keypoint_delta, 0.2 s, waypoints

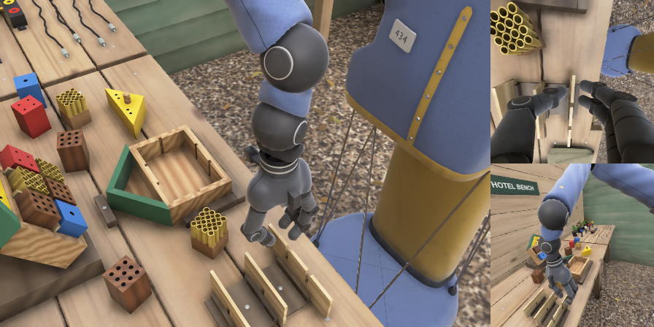R 64 714 519, 6 100 2, 85 -6 53, 21, tips 0 -21 177, 15 22 178, -15 22 178. Camera 797, 0 72 69, 100 -1 0

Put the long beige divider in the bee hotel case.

R500512500506500505492501496t500505500i500497500m500497500
